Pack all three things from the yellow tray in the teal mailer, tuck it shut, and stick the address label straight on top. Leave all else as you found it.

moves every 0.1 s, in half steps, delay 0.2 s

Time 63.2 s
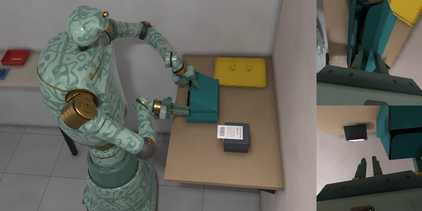C548 R501818528598517492504519598023e455794461 L506829567552585494585448490034e443783635

R542444502467482490500 L492514502500500502500
R542446496469482490500 L492506502503500526521
R541450488469482490500e544422471 L490502501504500538500
R541456478469482490503e542414468 L486500499504500538508
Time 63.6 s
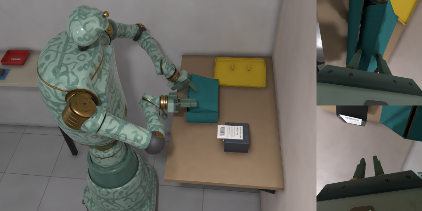C548 R510806529600508503494542591023e465781457 L504834568558581493580441490055e441784636

R538462470467482488500 L482502501504500538500
R534470464467482490500 L484502501504500534500
R528486462469482490500 L486506501504500528500
R522502463469482490500 L488514501503500522500
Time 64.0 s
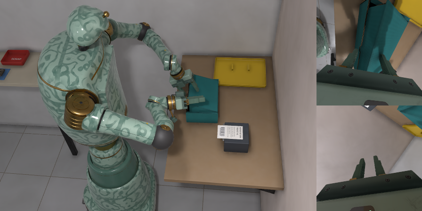C548 R518798524599502515487562577026e472764449 L501834568535594496593465489064e447781633

R512522463469482490500e500468468 L492522500501500516500
R504538464467482490500e492494462 L494528500500500508500
R498550466467482490500e486512461 L494528500
R496556466469482490500e484520463 L496526500
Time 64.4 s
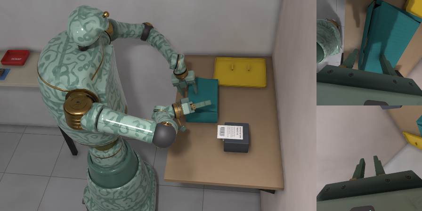C548 R522799516596500528483579559026e472756442 L499837568521598497597478488063e449782631

R496556466469482490500e482520465 L498520500
R494558466469480490500e480520465 L498518500500500502500
R494558466469480490500e480518469
R494558464467482488500e480520471
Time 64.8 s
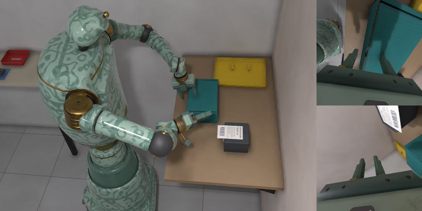C548 R522811509592500540484592537026e469761434 L499842568521598498597479488064e448783630

R496558466467482490500e480520473
R496556468469482490500e481520475
R496544472475486491500e483518479
R497530480484490495500e487514485
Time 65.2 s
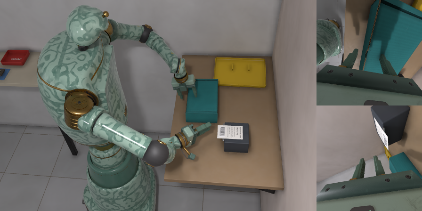C548 R521823502586504552488599512026e464765429 L499842568521598498597478488064e448783630

R500514492492494498500e491506490
hold
hold
hold
